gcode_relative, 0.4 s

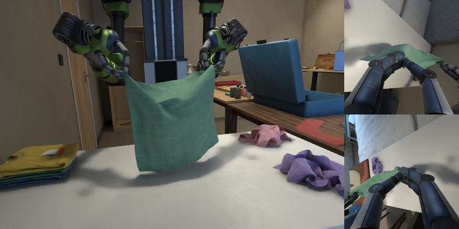R 543 -182 1126, 49 44 -75, 0 -86 -51, 0, tips 0 -3 145, 12 4 148, -12 4 147. L 472 91 1126, 56 -39 -73, 24 -77 59, 0, tips 0 7 146, 12 -3 146, -12 -5 147. Base. Camera 1185 -122 1149, -97 11 -24, 13 99 -4

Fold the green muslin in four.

T1 G91 G1 X20.2 Y-43.2 Z36.0 A8.2 B-5.9 C-0.2 S0.0
T2 G91 G1 X43.5 Y-24.3 Z35.4 A-3.0 B-8.2 C-1.3 S0.0
